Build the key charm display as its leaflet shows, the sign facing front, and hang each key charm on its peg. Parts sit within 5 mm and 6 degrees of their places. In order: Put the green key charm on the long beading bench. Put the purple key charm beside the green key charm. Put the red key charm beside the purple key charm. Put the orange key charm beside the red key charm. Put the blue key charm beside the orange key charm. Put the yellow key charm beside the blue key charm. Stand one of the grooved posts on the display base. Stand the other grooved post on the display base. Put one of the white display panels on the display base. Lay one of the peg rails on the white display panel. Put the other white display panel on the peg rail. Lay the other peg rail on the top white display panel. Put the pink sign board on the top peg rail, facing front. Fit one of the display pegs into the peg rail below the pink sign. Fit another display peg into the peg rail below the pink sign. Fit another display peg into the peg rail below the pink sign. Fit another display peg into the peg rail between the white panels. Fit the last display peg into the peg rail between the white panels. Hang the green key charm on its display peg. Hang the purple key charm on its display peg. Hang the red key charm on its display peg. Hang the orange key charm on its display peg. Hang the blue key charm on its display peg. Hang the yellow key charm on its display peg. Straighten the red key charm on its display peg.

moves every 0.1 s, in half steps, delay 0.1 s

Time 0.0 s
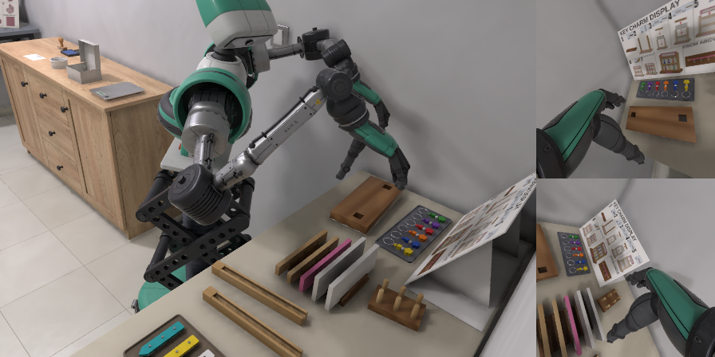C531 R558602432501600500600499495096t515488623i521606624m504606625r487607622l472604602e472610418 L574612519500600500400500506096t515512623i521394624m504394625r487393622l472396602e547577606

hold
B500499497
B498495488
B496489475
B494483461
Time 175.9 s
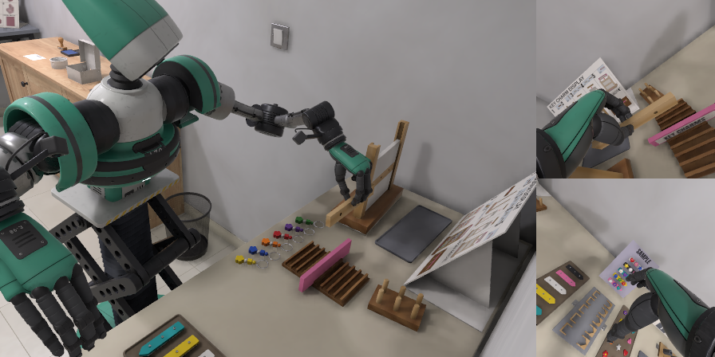C531 R441602339501600500584499447096t515488623i521606624m504606625r487607622l472604602e359610369 L562628459515598484429521567006t515464624i523443625m507443625r490457556l478458551e512625555

L564400536500498500500
L563406544
L558418554500496500500
L555432573
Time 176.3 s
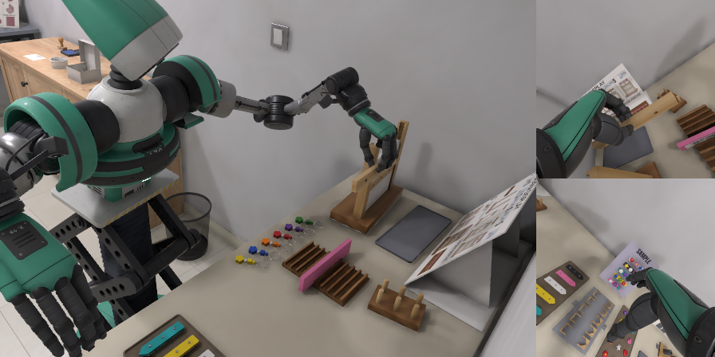C531 R441602339501600500585499447096t515488623i521606624m504606625r487607622l472604602e359610369 L575609468514598485428521566006t515464624i523443625m507443625r490457556l478458551e517617552

L551446592500496498500
L550462610500494498500
L545474621500494500500
L542482623500494500500t502477490i499511496
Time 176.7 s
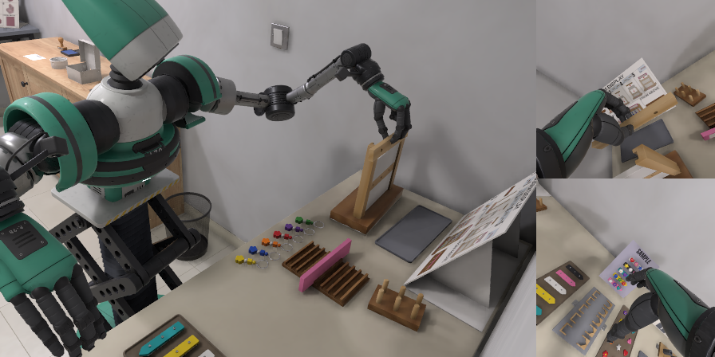C531 R441602339501600500585499447096t515488623i521606624m504606625r487607622l472604602e359610369 L585601489515598485426521563006t515464624i523443625m507443625r490457556l478458551e515612559

L539486618
L534494598502496500500
L525502577
L517512550
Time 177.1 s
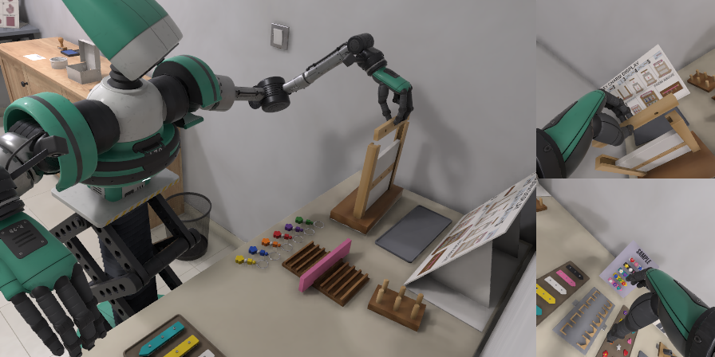C531 R441602339501600500584499447096t515488623i521606624m504606625r487607622l472604602e359610369 L592600509516598485424521561006t515464624i524443625m507442625r490457556l478458551e510609567

L510514531502498500500i497509496
L504514514
L501510504
Li499511496
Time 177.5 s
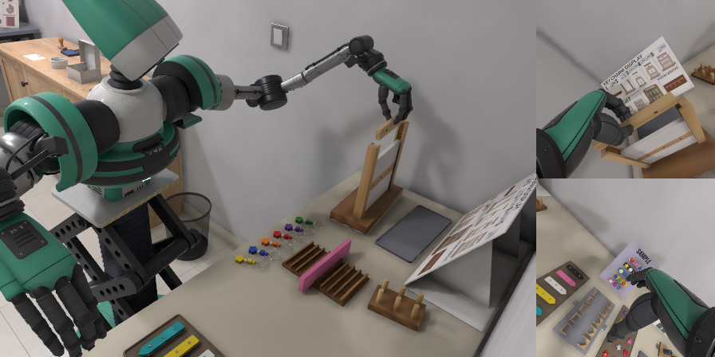C531 R441602339501600500585499447096t515488623i521606624m504606625r487607622l472604602e359610369 L593603513516598486423521561006t515464624i523442625m507443625r490457556l478458551e509609570

Lt502475489i499512495
hold
hold
L500504500503500506500
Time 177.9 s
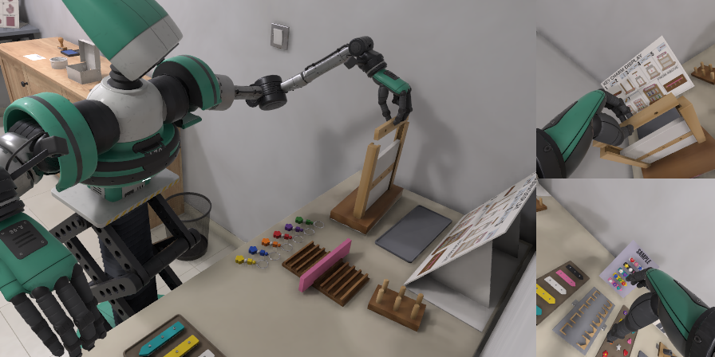C531 R441602339501600500585499447096t515488623i521606624m504606625r487607622l472604602e359610369 L593603513516598486423521561006t515464624i524443624m507442625r490457556l478458551e509609570

L500510498505500509500
L500514498508500511500
L500518498507500509500
L500518500
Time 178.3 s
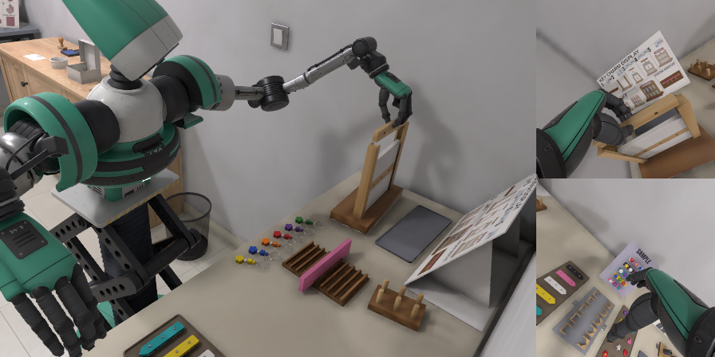C531 R441602339501600500585499447096t515488623i521606624m504606625r487607622l472604602e359610369 L593606513509599491422513562006t515464624i524443624m507442625r490457556l478458551e511609567

L500518500
L500520500
L502522500
L504518499t505475489i497511496m498514493
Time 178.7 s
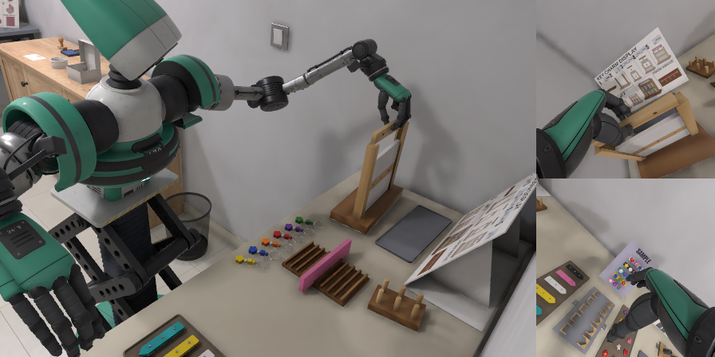C531 R440602339501600500584499447096t515488623i521606624m504606625r487607622l472604602e359610369 L593608513509599491422513562004t513462623i524443624m507442625r490457556l478458551e510610567

hold
Lt505475488i497512495
Lt506474488m500515492
Li498513495
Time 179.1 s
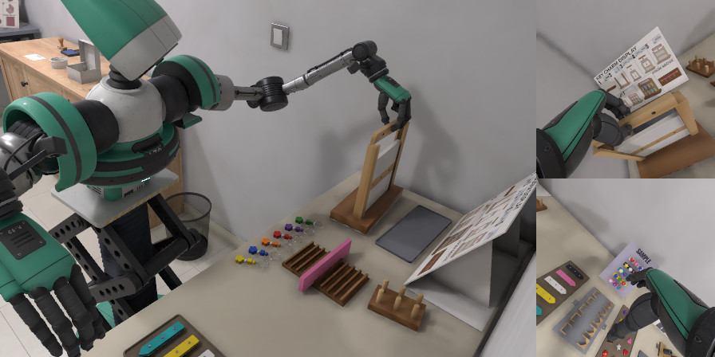C531 R440602339501600500585499447096t515488623i521606624m504606625r487607622l472604602e359610369 L593608513509599491422513562004t513462623i523443624m505442625r490457556l478458551e510610568

L502508500t507473487i497514495m500516492
L502506500
L502502500t506474488
L502498500t505475488i498513494
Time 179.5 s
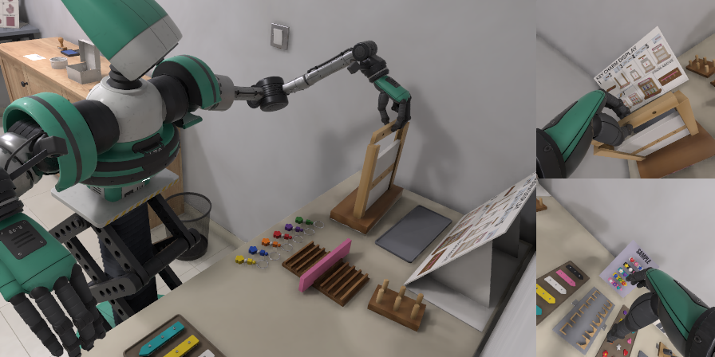C531 R440602339501600500585499447096t515488623i521606624m504606625r487607622l472604602e359610369 L593608513509599491422513562004t514462623i523443625m509442625r490457556l478458551e510610567

L502494500t505476489m497515492
L500492500t504477490i499512495m497514493
Lt504478491i498511496
Li498511496
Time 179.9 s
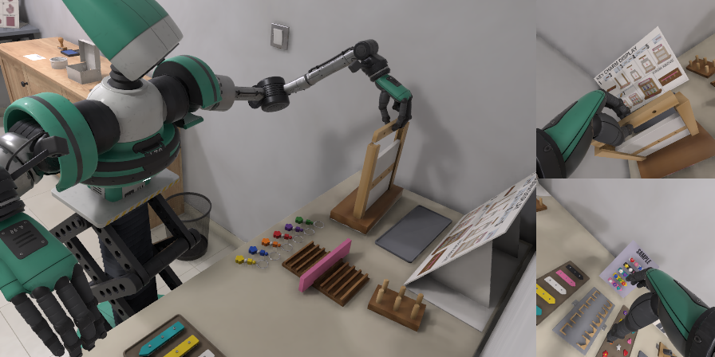C531 R441602339501600500585499447096t515488623i521606624m504606625r487607622l472604602e359610369 L593607513509599491422512562005t515462623i524443625m508442625r490457556l478458551e511609567

Lt504479491m497513493
hold
Lt504480492
Lt504478491i498512495
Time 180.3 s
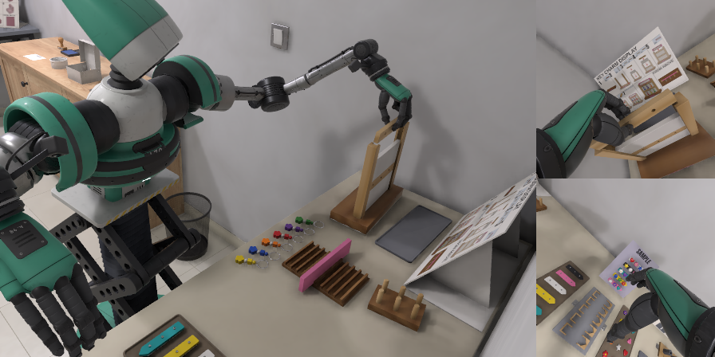C531 R441602339501600500585499447096t515488623i521606624m504606625r487607622l472604602e359610369 L593607513509599491422512562005t515463623i523442625m506443625r490457556l478458551e511609567

L500500502497500494500t504477490
L499500504494498487500
L499506504494498487500e474498534
L498510502497498490500t503476489i498513494
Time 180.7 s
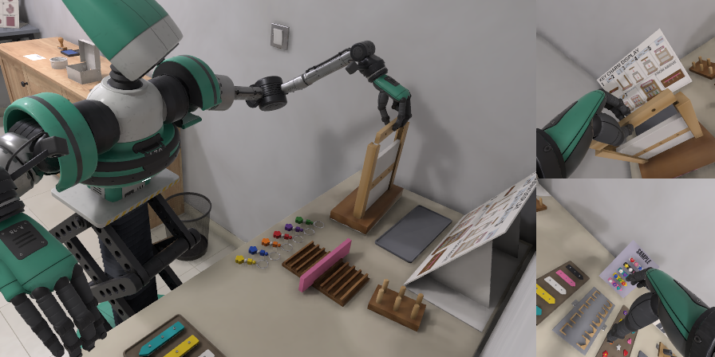C531 R441602339501600500585499447096t515488623i521606624m504606625r487607622l472604602e359610369 L593607513515598489423519560005t515463623i524442625m506443625r490457556l478458551e507610571

L500514500m500513493
L500516498
L502520498t503475489m499514493
L502522500t503474488i496514494m498515492
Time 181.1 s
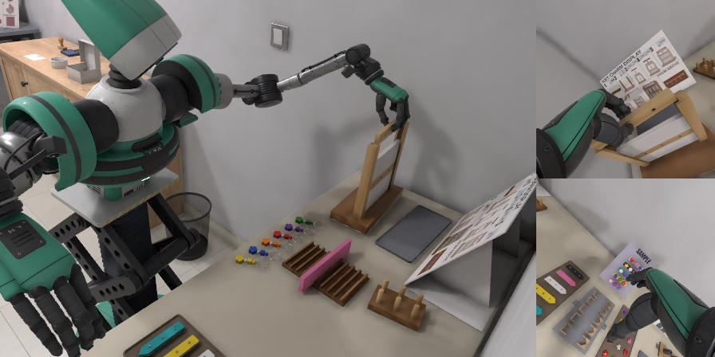C531 R440602339501600500584499447096t515488623i521606624m504606625r487607622l472604602e359610369 L593608513518598488423522560004t516462623i525442625m507442624r490457556l478458551e506609573

Li496515494m498516492
L504522499t504473488
Lt504473487i497517493
hold
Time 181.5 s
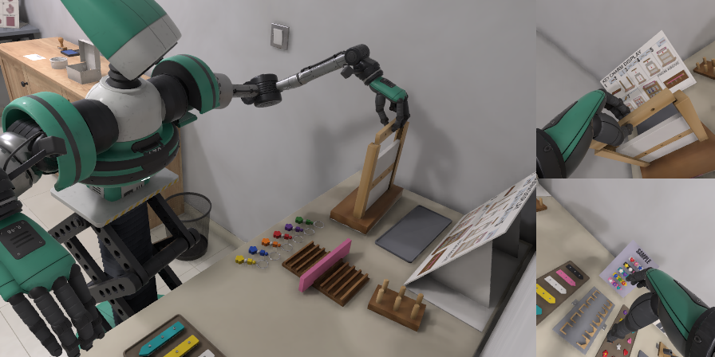C531 R440602339501600500585499447096t515488623i521606624m504606625r487607622l472604602e359610369 L593608513519597488423522560004t515461623i523442625m504442624r490457556l478458551e505609573

hold
L504518499
L504516499
L504512499501500504500
L504506499
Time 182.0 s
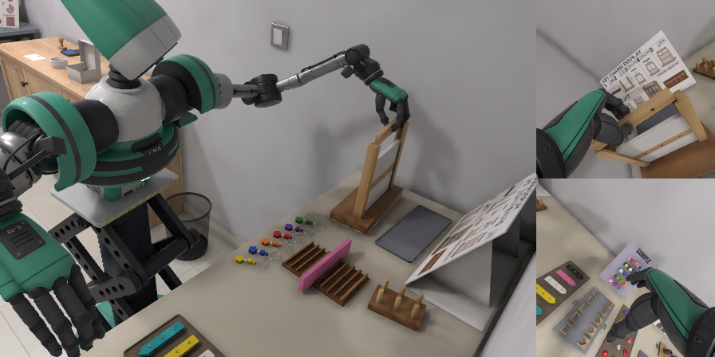C531 R440602339501600500585499447096t515488623i521606624m504606625r487607622l472604602e359610369 L593608513518598488423522560004t515461622i523442625m504442625r490457556l478458551e506609573

L504504499
L502502500
hold
hold
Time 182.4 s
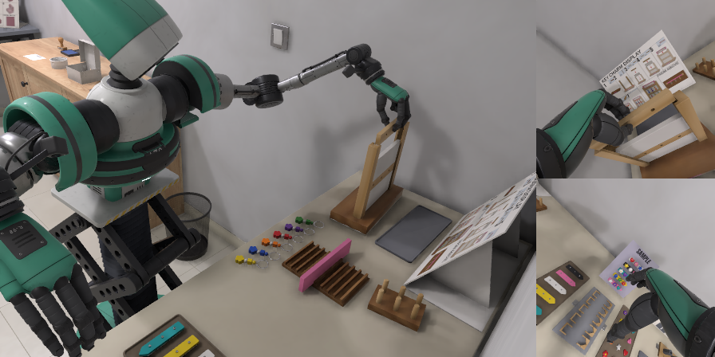C531 R440602339501600500585499447096t515488623i521606624m504606625r487607622l472604602e359610369 L593608513517598488423521560004t515462623i523442625m504442625r490457556l478458551e506609573

L502500500503502504500t503474488
L502500500503504506500
L504504497503504504500
L502508498502504502500t503475488i498516493m501515492
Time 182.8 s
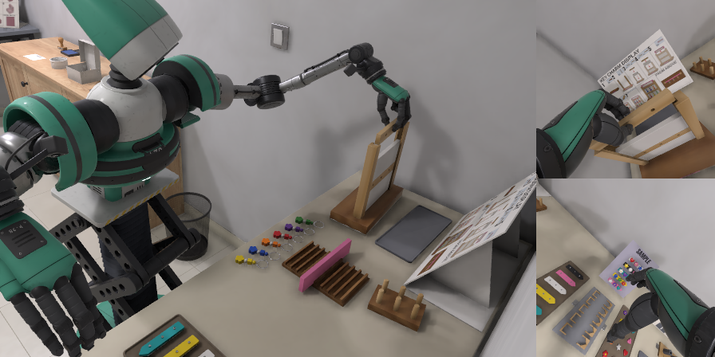C531 R441602339501600500585499447096t515488623i521606624m504606625r487607622l472604602e359610369 L593608513515598489423518562004t515462623i523442625m504443625r490457556l478458551e508609571

L500514500
L500520500t502476489
L502524500
L504528497
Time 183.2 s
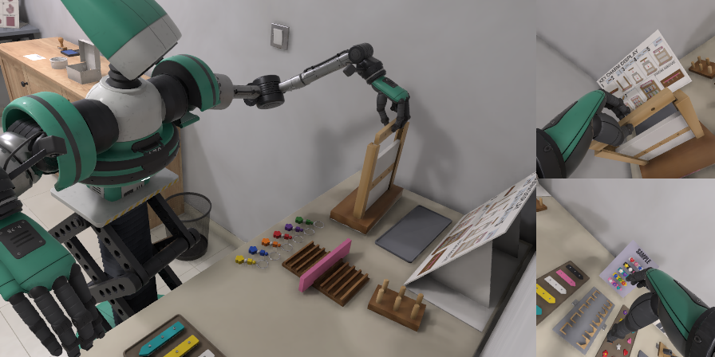C531 R440602339501600500585499447096t515488623i521606624m504606625r487607622l472604602e359610369 L593608513515598489424519562004t516462623i524442625m507443624r490457556l478458551e507610571

hold
Lt503473487i497514494m498514493
hold
Lt504472486i497516493m499515492
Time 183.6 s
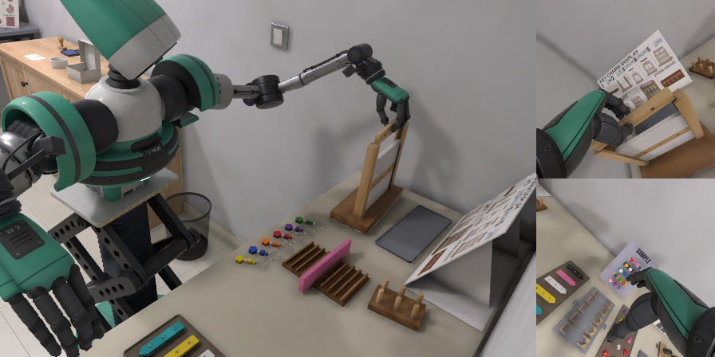C531 R440602339501600500585499447096t515488623i521606624m504606625r487607622l472604602e359610369 L593608513516598489424519562004t515461622i523441625m505442624r490457556l478458551e507610571

hold
hold
L504524499
L504520499
L504516499
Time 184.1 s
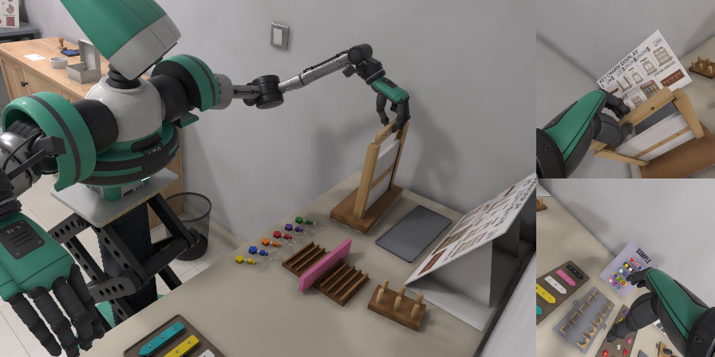C531 R440602339501600500585499447096t515488623i521606624m504606625r487607622l472604602e359610369 L593608513515598489424519562004t516461622i524441625m507442625r490457556l478458551e507610571

L506512497
L504508497
hold
L502506500
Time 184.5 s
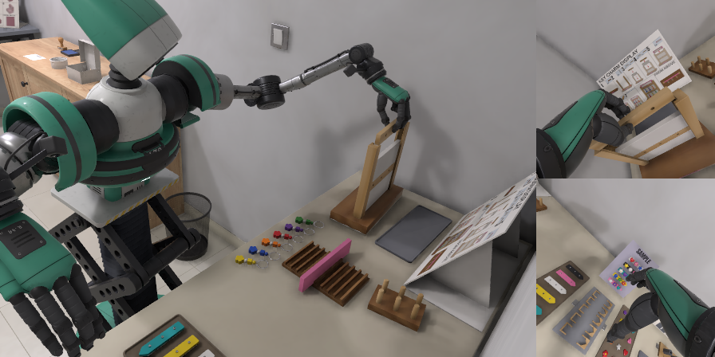C531 R440602339501600500584499447096t515488623i521606624m504606625r487607622l472604602e359610369 L593608513515598489424518562004t516461622i524441625m507442625r490457556l478458551e508610571

Lt503472486
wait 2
L502504500503502504500
L502504498503504504500
L502508498503506504500
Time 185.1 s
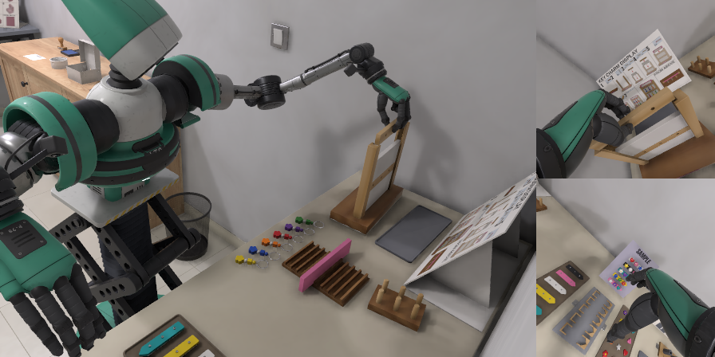C531 R440602339501600500584499447096t515488623i521606624m504606625r487607622l472604602e359610369 L593608513513599490424516563004t516461622i524441625m507442625r490457556l478458551e509609569

L502514498
L502520500
L502526500
L502530500
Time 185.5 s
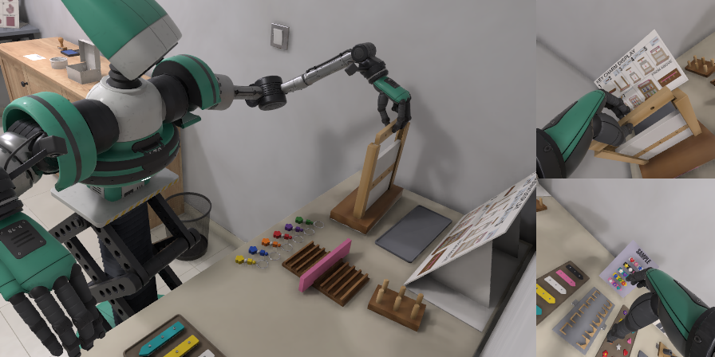C531 R440602339501600500585499447096t515488623i521606624m504606625r487607622l472604602e359610369 L593608513513599490426516565004t516461622i524441625m507442625r490457556l478458551e509610569

L504532497
hold
L506532497
hold
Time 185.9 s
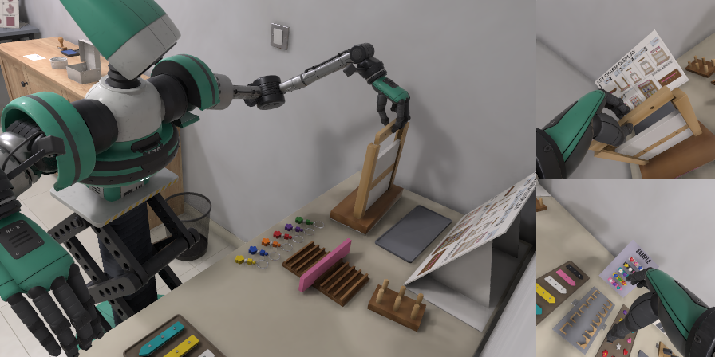C531 R440602339501600500585499447096t515488623i521606624m504606625r487607622l472604602e359610369 L593608513514598489426517564004t516460622i524441625m507442625r490457556l478458551e508610570

hold
L506530497
L506526497
L506522497
L504518497
L504516497
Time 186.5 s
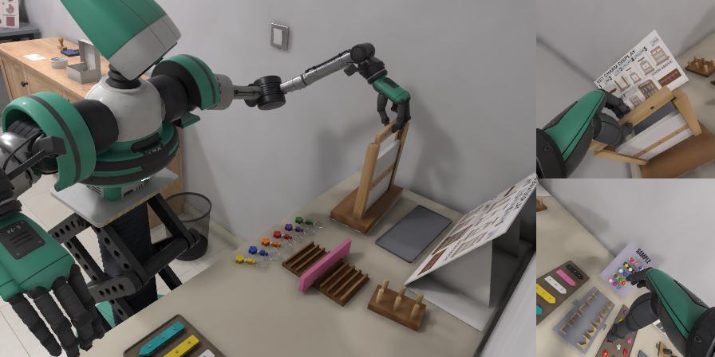C531 R440602339501600500585499447096t515488623i521606624m504606625r487607622l472604602e359610369 L593608513513599490425517565004t516460622i524441625m507442625r490457556l478458551e509610569

L504514497
L504514499
hold
hold
hold
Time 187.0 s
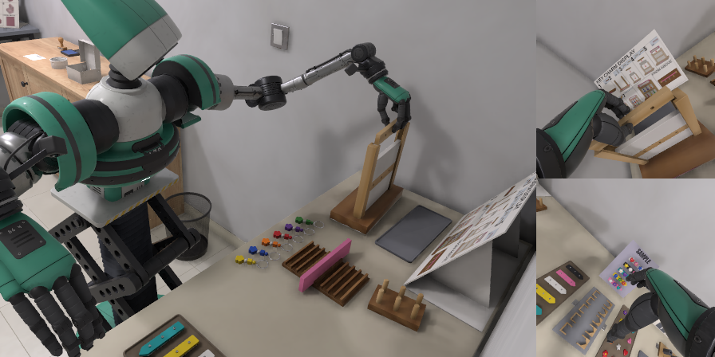C531 R440602339501600500584499447096t515488623i521606624m504606625r487607622l472604602e359610369 L593608513513599490426516565004t516460622i524441625m507442625r490457556l478458551e509610569

L502512500
L502508498
L504504497
L504498499
L502492500
L500486500
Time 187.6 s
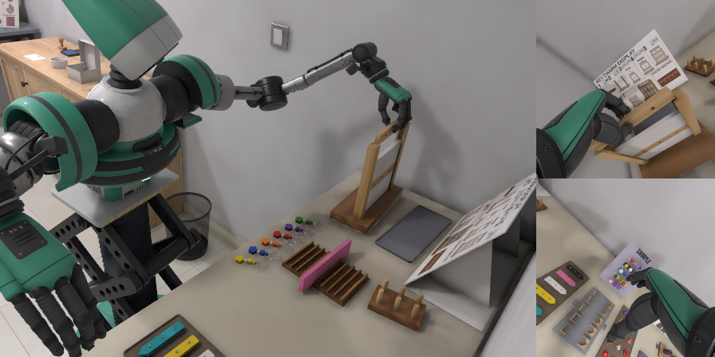C531 R441602339501600500585499447096t515488623i521606624m504606625r487607622l472604602e359610369 L594608513512599490426515565004t516461622i524441625m507442625r490457556l478458551e510609568

L498486500
hold
L500496500
hold
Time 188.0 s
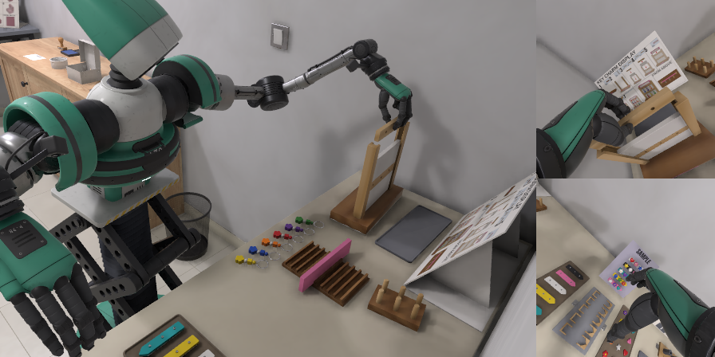C531 R440602339501600500584499447096t515488623i521606624m504606625r487607622l472604602e359610369 L593606513512599490426515565004t516461622i524441625m507442625r490457556l478458551e510609568

hold
hold
L498504502
L498508502500500498500
L498512502
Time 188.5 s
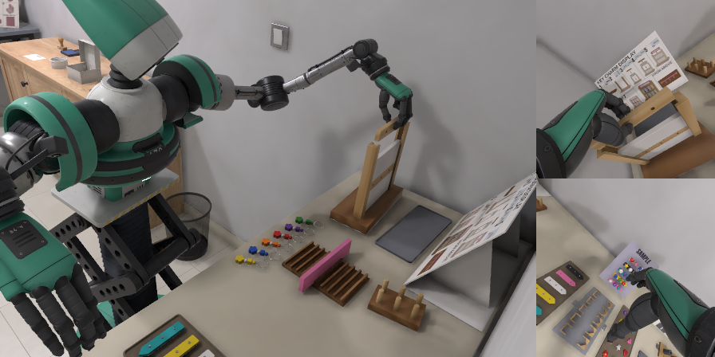C531 R441602339501600500585499447096t515488623i521606624m504606625r487607622l472604602e359610369 L593606513512599490426515565004t516461622i524441625m507442625r490457556l478458551e510609568

L498516502500498498500
L498518502
L500518500t504473487i497516494
L500512500
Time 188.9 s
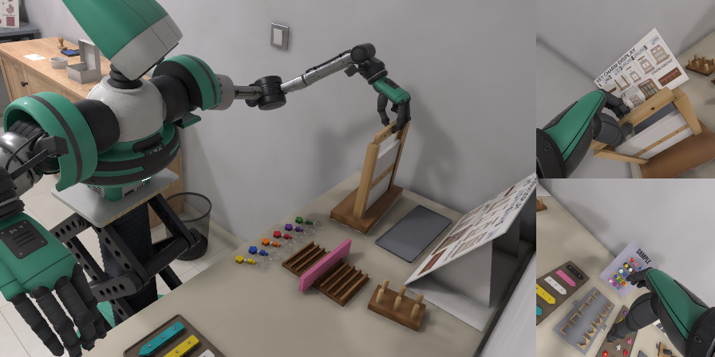C531 R441602339501600500585499447096t515488623i521606624m504606625r487607622l472604602e359610369 L593610513513599490425516564004t516461622i524441625m507442625r490457556l478458551e508610570

L500510500
hold
Lt503474488i496515494m498515493
hold
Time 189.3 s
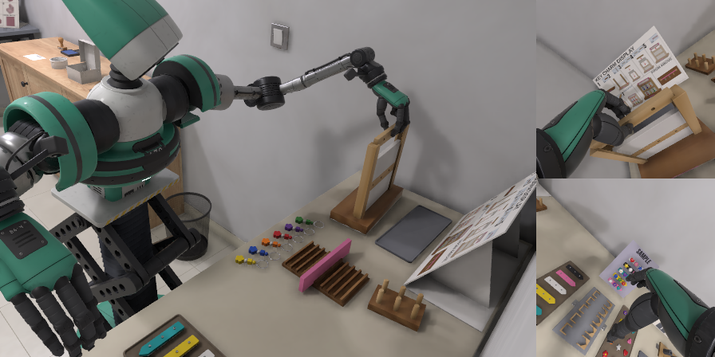C531 R441602339501600500585499447096t515488623i521606624m504606625r487607622l472604602e359610369 L593612513513599490425516564004t516461622i525441625m507442625r490457556l478458551e507610571

Lt503475489i497514494m499514493
hold
hold
L500504500t503477489m500513493
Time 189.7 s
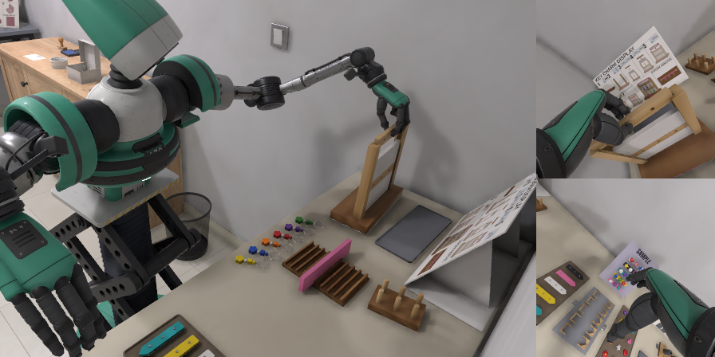C531 R441602339501600500585499447096t515488623i521606624m504606625r487607622l472604602e359610369 L593611513513599490425516564004t515461623i524441625m505442625r490457556l478458551e507610571

L498514500
L498528500500502498500t503478490i497513495
L496542501
L498544500
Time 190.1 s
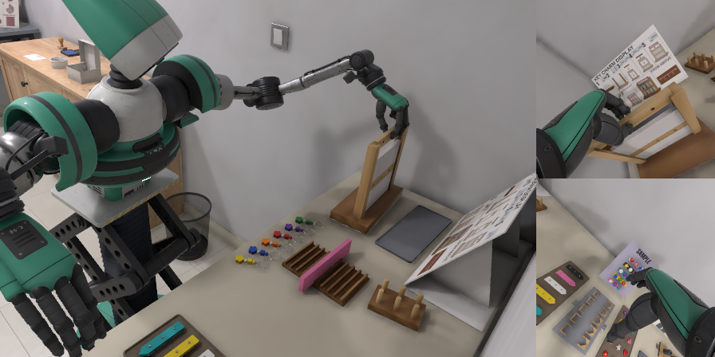C531 R441602339501600500585499447096t515488623i521606624m504606625r487607622l472604602e359610369 L593615513514599490426517565005t515461623i523441625m506442625r490457556l478458551e505611573

L498536500
L500524500t503477489i498514494
L498514498
hold
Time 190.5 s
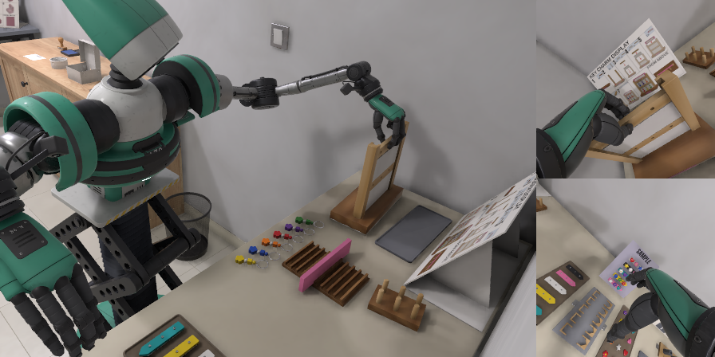C531 R441602339501600500585499447096t515488623i521606624m504606625r487607622l472604602e359610369 L593622513514599490426517565005t515461623i523441625m506442625r490457556l478458551e503613575

L498502500
Lt503475488i498515494m500514492
Li498516494m500515492
Lt503474487
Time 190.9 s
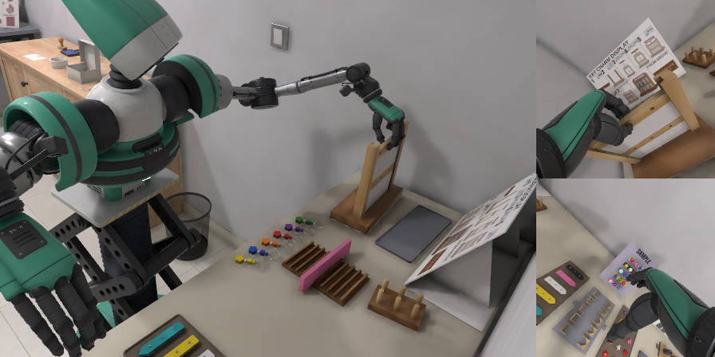C531 R440602339501600500585499447096t515488623i521606624m504606625r487607622l472604602e359610369 L593622513514599490426517565004t515461622i523441625m507442625r490457556l478458551e503612575

Lt502480491i498512495m498511494
Lt500493498i499504499m499504499
Lt499501500i499499500m499500500
Lm500499500
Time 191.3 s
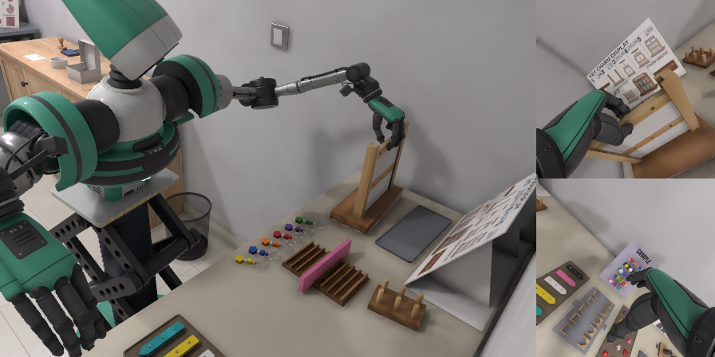C531 R440602339501600500585499447096t515488623i521606624m504606625r487607622l472604602e359610369 L593622513514599490426517565006t516461623i524440626m507441626r490457556l478458551e503612575

Lt500502500i500498500m500498500
Lt500502500
Lt500504500i500497499m500497499
hold
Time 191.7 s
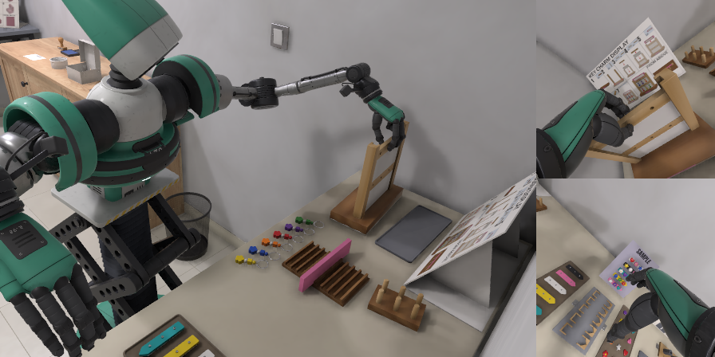C531 R441602339501600500585499447096t515488623i521606624m504606625r487607622l472604602e359610369 L593623513514599490426517565011t515464623i524438626m507439626r490457556l478458551e503613575

Lr500501501l500500501
Lt500503501m500499500r500502503l500502504
Lt500503501r501503505l500501503
L500494500t500503501r500501506l501502505
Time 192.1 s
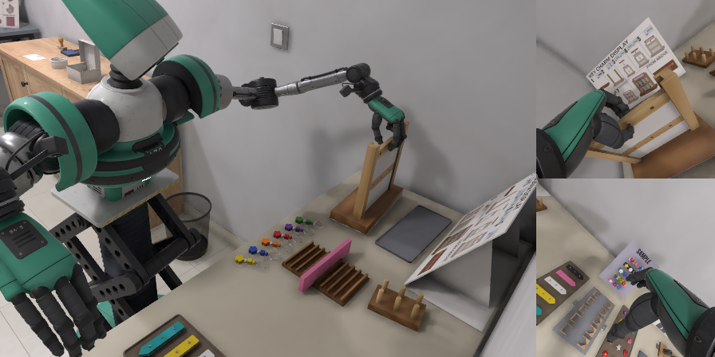C531 R441602339501600500585499447096t515488623i521606624m504606625r487607622l472604602e359610369 L593623513514599490426517565017t515468623i523436625m507436625r490459558l478459553e503613575

L500488500t500502501i500500501l501500503
L499476496r500500504l500500503
L495466491r500500502l500500502
L485454478r500500502
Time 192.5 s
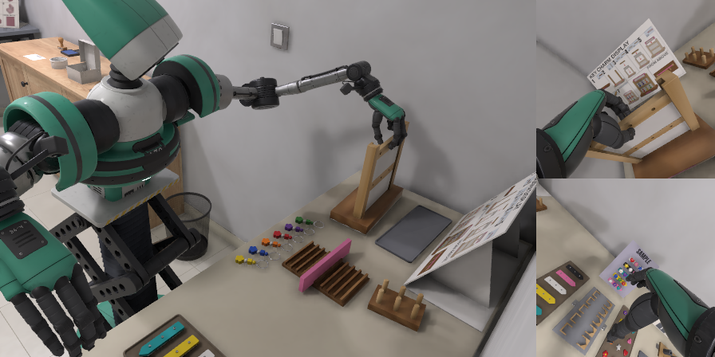C531 R441602339501600500584499447096t515488623i521606624m504606625r487607622l472604602e359610369 L593620513514599490426517565019t515471624i523435626m507436625r490459564l478460557e505612574

L474448461500502502500r500500502
L461444439l501500501
L450446418501502504500
L442456405501502504500
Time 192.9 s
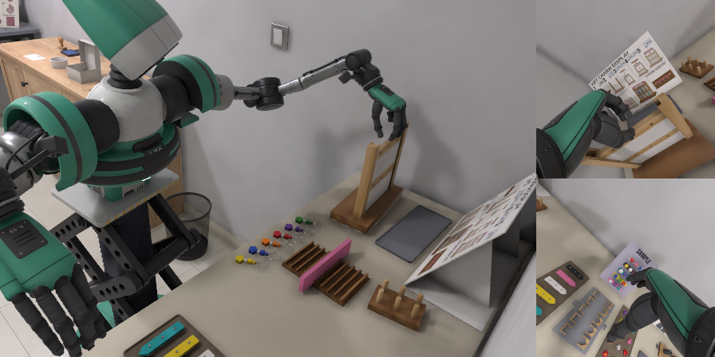C531 R441602339501600499584499447096t515488623i521606624m504606625r487607622l472604602e359610369 L587609504513599490426516566019t515471624i523436626m507436625r490460566l479460559e509611568

L437470398501504504500l500501501
L437492396501504504500
L439514397
L443538397
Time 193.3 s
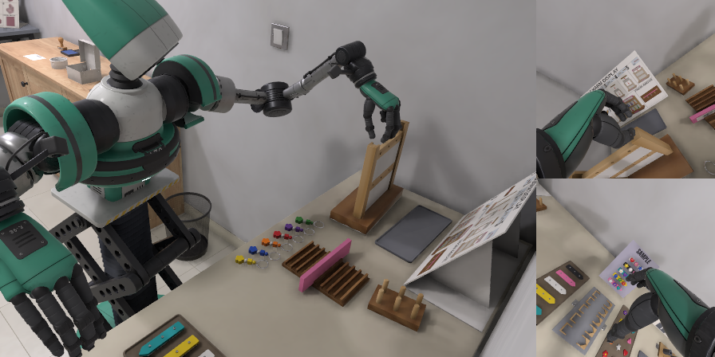C531 R441602339501600500584499447096t515488623i521606624m504606625r487607622l472604602e359610369 L574605483510599491427513567019t515471624i523436626m507436625r490460566l479461560e515613558

L445556399498502502500
L446570403
L447578409500502502500
L448588416
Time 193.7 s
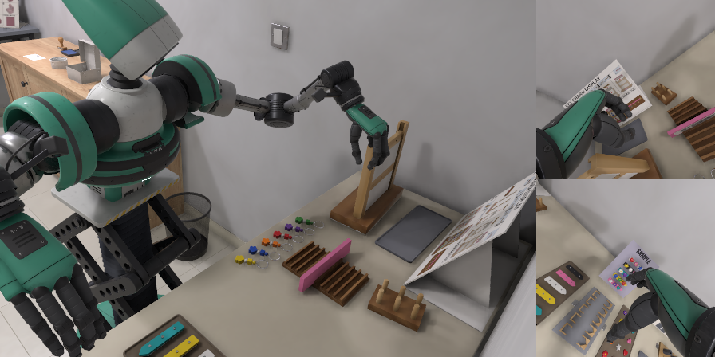C531 R441602339501600500585499447096t515488623i521606624m504606625r487607622l472604602e359610369 L563617463509599491428513568019t515471624i523436626m507436625r490460566l478461560e516620549

L449596424
L453606436500500502500
L456608446500502502500e484542486
L461608455
